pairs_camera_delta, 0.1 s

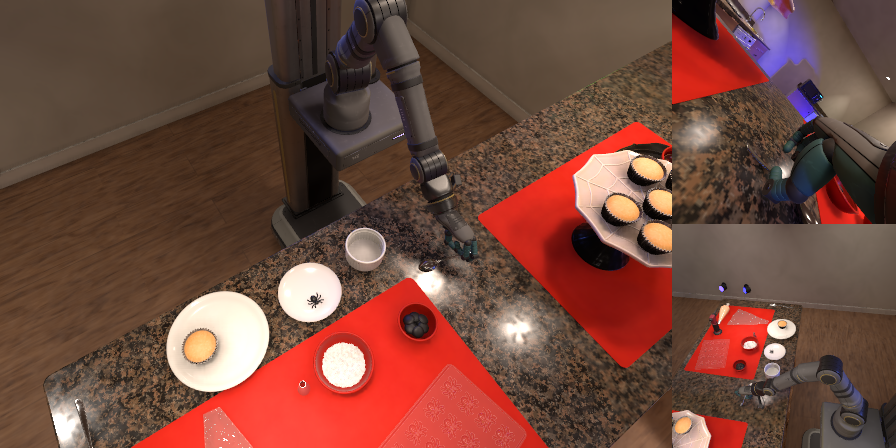R 277 70 910, 10 75 65, 49 53 -69, 14, tips 15 20 91, 14 57 92, 5 37 62. Camera 821, 2 -53 -85

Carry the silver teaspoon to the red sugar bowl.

position x=+8 y=-1 z=-20 rotation rx=+4.9 ry=-2.3 rz=+6.9 grip=-2 thumb thumb_x=+0 thumb_y=+2 thumb_z=-1 index index_x=+0 index_y=+0 index_z=+0 middle middle_x=+0 middle_y=+0 middle_z=+0
